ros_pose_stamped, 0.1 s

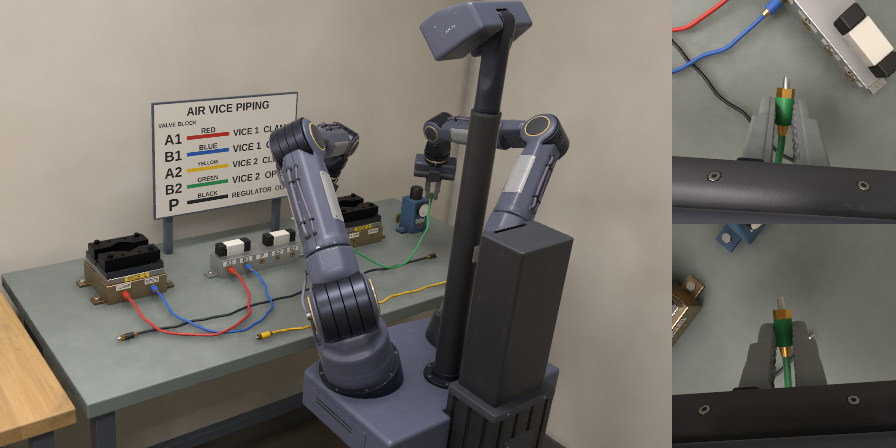R 525 -465 177, 23 -24 -94, -71 -70 1, 12. L 543 -39 176, 26 25 -93, 69 -73 0, 13. Base. Camera -858 959 861, 73 -57 -38, -59 -80 7
right_pose: {position: {x: 0.5248, y: -0.4646, z: 0.1768}, orientation: {x: 0.909, y: -0.380, z: 0.157, w: 0.069}}
right_gripper: {position: 0.0125}
left_pose: {position: {x: 0.5431, y: -0.0395, z: 0.1765}, orientation: {x: -0.914, y: -0.363, z: -0.169, w: 0.069}}
left_gripper: {position: 0.0125}
base: {forward: 0.0000, left: 0.0000, turn_left: 0.000}

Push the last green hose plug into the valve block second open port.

right_pose: {position: {x: 0.5319, y: -0.4340, z: 0.1737}, orientation: {x: 0.936, y: -0.307, z: 0.161, w: 0.056}}
right_gripper: {position: 0.0003}
left_pose: {position: {x: 0.5450, y: -0.0501, z: 0.1727}, orientation: {x: -0.938, y: -0.294, z: -0.174, w: 0.057}}
left_gripper: {position: 0.0000}
